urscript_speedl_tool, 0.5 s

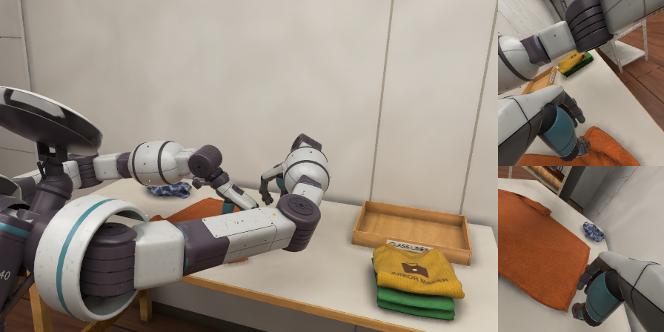R 111 618 1558, 6 99 8, -83 0 56, 29, tips 22 33 153, 30 83 154, 5 84 155. L -11 612 1255, 0 100 0, -99 0 17, 34, tips 22 -30 153, 30 -85 155, 6 -85 154. Base. Camera 1487, 1 30 96, 100 -3 0

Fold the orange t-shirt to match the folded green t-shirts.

speedl(in_tool([0.003, -0.007, 0.025, 0.00, 0.01, -0.03]), a=5) # right
rq_move(192) # right
set_thumb([0.000, 0.000, 0.000]) # right
set_index([0.000, 0.000, 0.000]) # right
set_middle([0.000, 0.000, 0.000]) # right
speedl(in_tool([-0.005, -0.018, 0.026, -0.01, 0.01, -0.03]), a=5) # left
rq_move(181) # left
set_thumb([0.000, 0.000, 0.000]) # left
set_index([0.000, 0.000, 0.000]) # left
set_middle([0.000, 0.000, 0.000]) # left
set_base([0.000, 0.000, 0.000])
